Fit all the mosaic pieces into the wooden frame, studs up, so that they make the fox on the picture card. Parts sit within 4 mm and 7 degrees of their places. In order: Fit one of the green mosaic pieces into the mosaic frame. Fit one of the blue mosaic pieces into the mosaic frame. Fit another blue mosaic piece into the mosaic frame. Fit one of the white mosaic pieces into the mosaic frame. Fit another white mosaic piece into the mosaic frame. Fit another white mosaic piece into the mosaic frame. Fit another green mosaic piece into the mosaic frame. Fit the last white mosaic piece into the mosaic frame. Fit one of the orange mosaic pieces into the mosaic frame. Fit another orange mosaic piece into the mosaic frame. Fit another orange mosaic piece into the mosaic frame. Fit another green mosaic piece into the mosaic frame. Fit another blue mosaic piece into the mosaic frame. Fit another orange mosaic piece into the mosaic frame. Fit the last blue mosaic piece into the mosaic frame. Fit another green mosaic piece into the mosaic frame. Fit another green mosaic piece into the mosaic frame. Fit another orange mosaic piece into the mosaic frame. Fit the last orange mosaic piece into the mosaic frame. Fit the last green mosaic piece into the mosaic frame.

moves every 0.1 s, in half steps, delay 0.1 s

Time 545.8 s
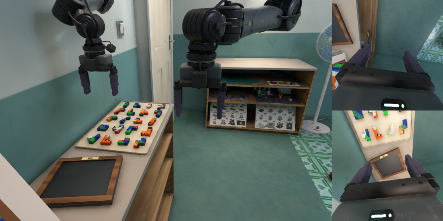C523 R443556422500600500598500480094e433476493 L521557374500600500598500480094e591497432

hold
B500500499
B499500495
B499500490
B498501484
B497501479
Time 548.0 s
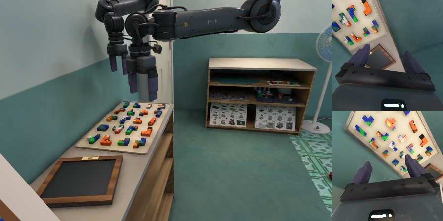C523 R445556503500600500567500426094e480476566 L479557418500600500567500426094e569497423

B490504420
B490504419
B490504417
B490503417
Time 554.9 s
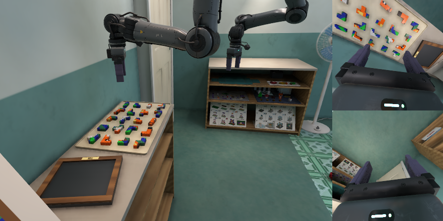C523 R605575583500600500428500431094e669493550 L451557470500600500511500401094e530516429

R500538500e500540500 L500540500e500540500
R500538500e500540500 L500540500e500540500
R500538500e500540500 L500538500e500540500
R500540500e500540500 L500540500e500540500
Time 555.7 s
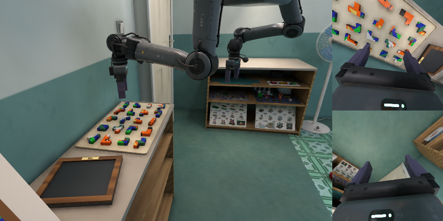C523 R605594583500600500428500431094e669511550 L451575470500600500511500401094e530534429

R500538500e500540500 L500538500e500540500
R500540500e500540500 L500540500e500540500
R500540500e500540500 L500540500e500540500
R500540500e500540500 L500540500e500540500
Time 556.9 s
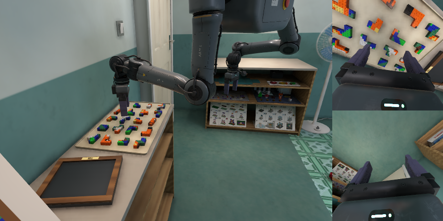C523 R605613583500600500428500431094e670533550 L451594470500600500511500401094e530557429

L478508498500508500460
L448514496500516500460
L419522494500524500460
L403528493500528500500
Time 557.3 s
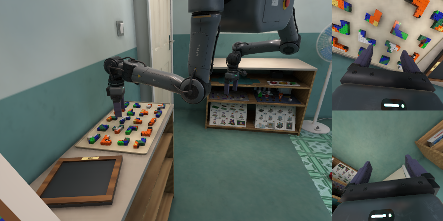C523 R605613582500600500428500431094e670533550 L443597469500600500502500400070e526557432

L403530493500526500500
L423532494499522502500
L448532496501516503500
L476532497
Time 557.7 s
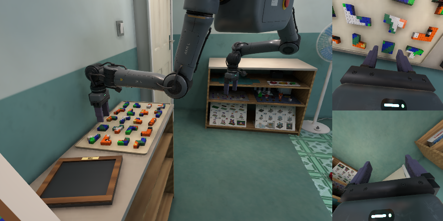C523 R605613583500600500428500431094e670533550 L424604468500600500483500401052e511554440

L493528500500502500500
L498520499
L498510499
hold
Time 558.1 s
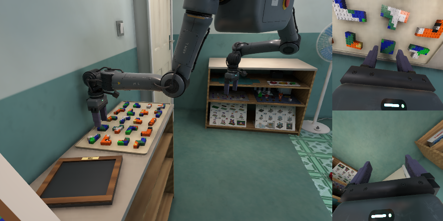C523 R605613583500600500428500431094e670533550 L422609468500600500481500402052e508553441

hold
hold
L503510502
L506518501499498502500
L506522501
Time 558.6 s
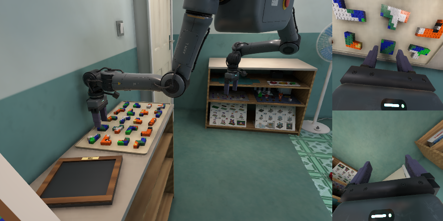C523 R605613582500600500428500431094e670533550 L422610468500600500481500402052e508553441

L503522499
L500516500
L500508500
L500504500
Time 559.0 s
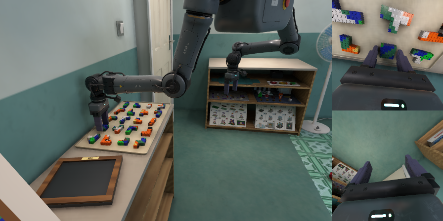C523 R605613583500600500428500431094e670533550 L423614468500600500482500402052e509553440

hold
hold
L500498500500500500477
hold
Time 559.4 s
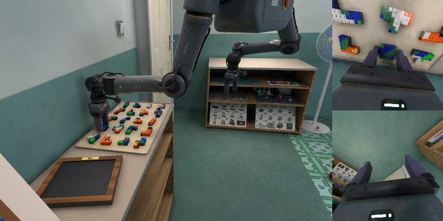C523 R605613583500600500428500431094e670533550 L423615468500600500482500402052e509553440

hold
hold
hold
hold
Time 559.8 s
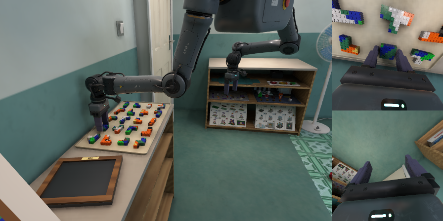C523 R605613582500600500428500431094e670533550 L423615468500600500482500402043e509553440

hold
hold
L500480500500500500490
L501462498500498500500
L505458484500490500500
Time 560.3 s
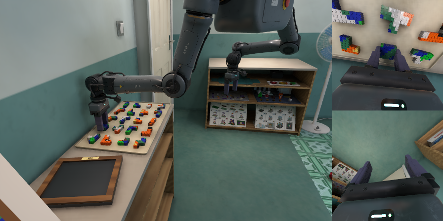C523 R605613583500600500428500431094e670533550 L423613468500600500482500402041e509553440

L511462467501478498500
L521470436501456498500
L531478409500432500500
L538488394498422499500
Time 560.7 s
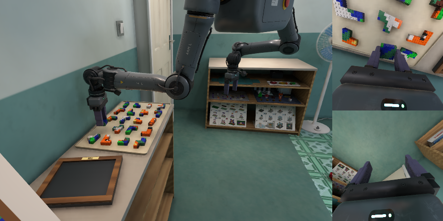C523 R605613583500600500428500431094e670533550 L426604460500600500501500400041e513555437

L538494390498420499500
L538496390500418500500
L539498388500418500500
L538502387498418499500
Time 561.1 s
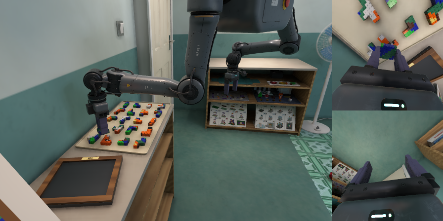C523 R605613583500600500428500431094e670533550 L434602436500600501560501420041e523556429

L537502389498418499500
L536502393498422499500
L534504404500426500500
L528508425500442500500
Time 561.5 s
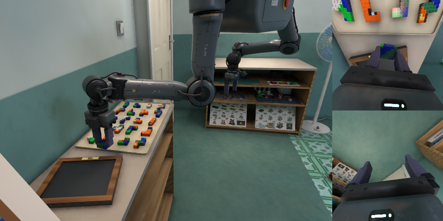C523 R605613582500600500428500431094e670533550 L443603411500600500596500471041e529556424

L516512451498460499500
L507512474498478499500
L501510491
L500506500
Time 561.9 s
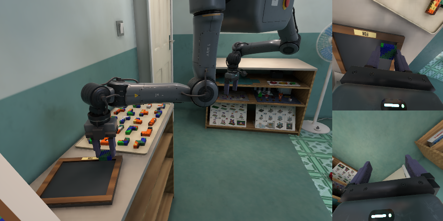C523 R605613582500600500428500431094e670533550 L447605399500600500600500504041e530556423

L500504500500500500500
hold
hold
hold
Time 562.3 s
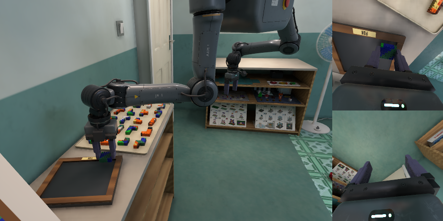C523 R605613582500600500428500431094e670533550 L447606398500600500600500504041e530556423

L503506499
L506514499
L504516500
L502516501
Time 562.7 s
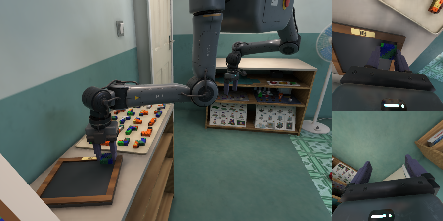C523 R605613582500600500428500431094e670533550 L448608398500600500600500504041e530556424

L500516500
L500514500
L502512501
L503510502
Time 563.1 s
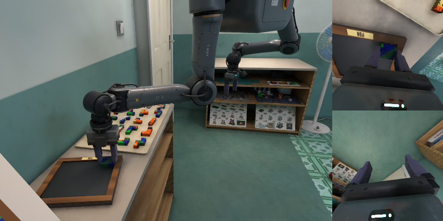C523 R605613582500600500428500431094e670533550 L448611398500600500600500504041e530556427

L502506501
L500504500
hold
hold
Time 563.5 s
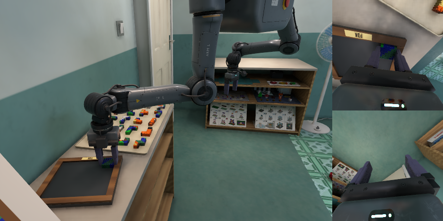C523 R605613582500600500428500431094e670533550 L448612399500600500600500504041e530556428

L500502500500500500510
L500502500500500500505
hold
hold
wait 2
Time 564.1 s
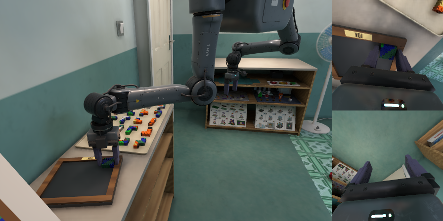C523 R605613582500600500428500431094e669533550 L448612399501600500600499504046e530557427

hold
hold
L499484502
L500466504500500500486
L499460513
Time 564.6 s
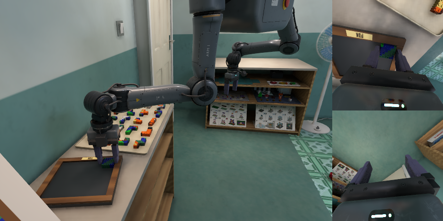C523 R605613583500600500428500431094e670534550 L448610399500600500600500504046e530556427

R500500500 L496466533
L495474568500504500500
L493482597500506500500
L491492612502506501500
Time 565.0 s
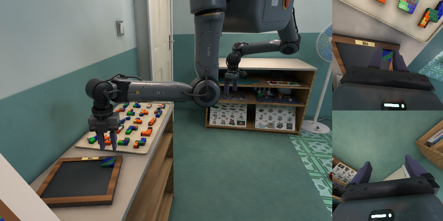C523 R605613582500600500428500431094e669533550 L447603410500600499600500502032e533556421

L491498617502506501500
L489498620500506500500
L490500619500506500500
L490500619503504499500
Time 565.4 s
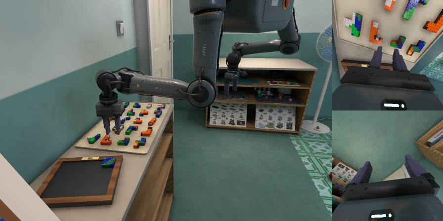C523 R605613583500600500428500431094e669533550 L445602436500600499600500498032e530556419

L490500621503504499500
L490500621502506501500
L490498619502506501500
L490498619500506500500
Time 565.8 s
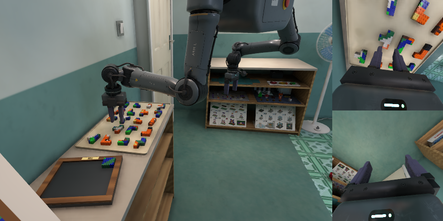C523 R605613583500600500428500431094e669533550 L443602463500600500600500494032e522556424

L489500620500506500500
L490500621502506501500
L493500621503506499500
L492500618503506499500
